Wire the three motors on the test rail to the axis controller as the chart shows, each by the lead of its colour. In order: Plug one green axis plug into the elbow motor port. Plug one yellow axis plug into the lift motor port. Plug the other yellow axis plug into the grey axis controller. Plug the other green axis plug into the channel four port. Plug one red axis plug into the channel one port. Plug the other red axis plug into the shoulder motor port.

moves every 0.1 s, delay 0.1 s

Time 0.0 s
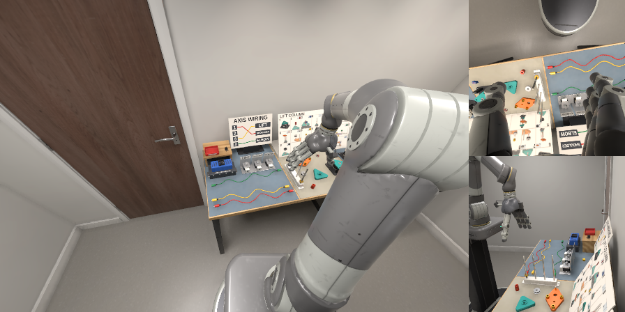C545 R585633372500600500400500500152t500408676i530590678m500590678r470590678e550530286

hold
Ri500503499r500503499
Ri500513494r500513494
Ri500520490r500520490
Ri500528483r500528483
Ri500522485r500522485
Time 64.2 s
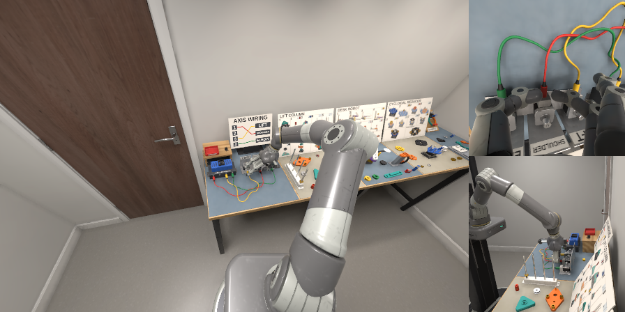C545 R540688408474597497406474477017t500479657i530597675m500519660r470598675e573563328

R492448486503502495500t500481509i500519488m500519509r500519487
R491451487502502497500i500514490r500514490
R493463491501502498500i500509492r500508493
R496478495i500505495r500505495
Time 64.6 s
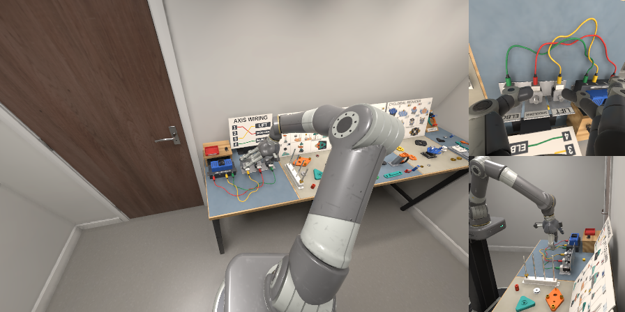C545 R536665403481598503404482478057t500460665i530621661m500540669r470621661e566548315

R498490498500500500500t500498501i500504496r500503497
Rt500499500i500505496
Rt500500499
Rt500500499i500504496
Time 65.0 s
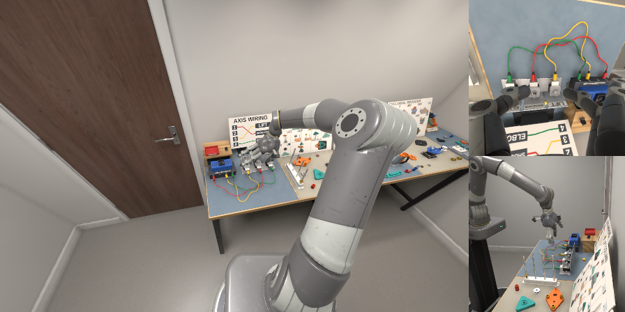C545 R536662401481598503404482479060t500457668i530623658m500540669r470625657e565547314

hold
hold
hold
hold
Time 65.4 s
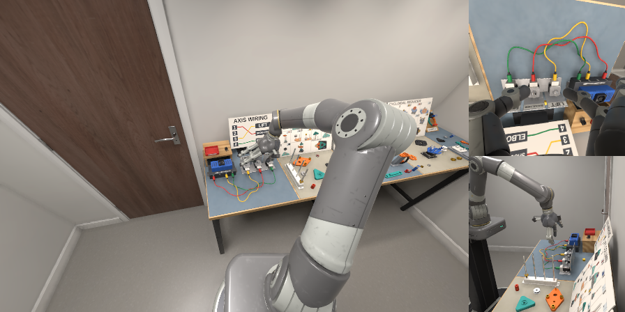C545 R536662401481598503404482479060t500457667i530625657m500540669r470625657e565547314

hold
hold
hold
hold
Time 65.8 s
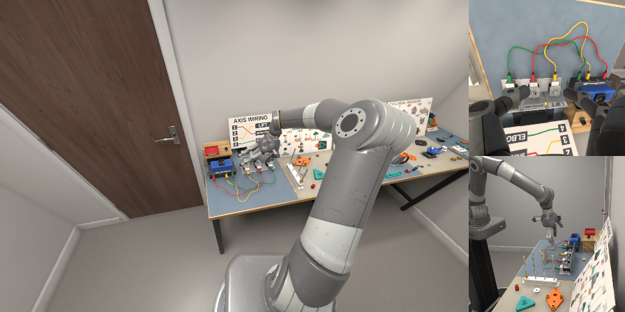C545 R536662401481598503404482479060t500457667i530625657m500540669r470625657e565547314

hold
hold
hold
hold
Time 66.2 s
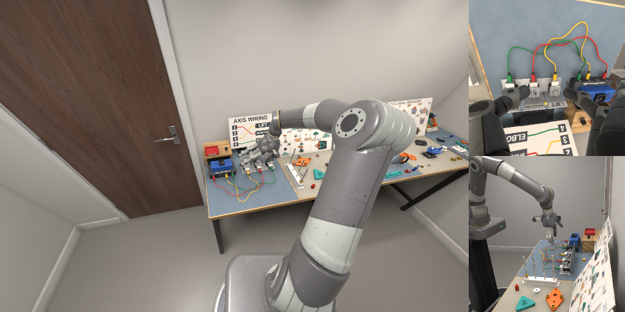C545 R536662401481598503404482479060t500457667i530625657m500540669r470625657e565547314

done
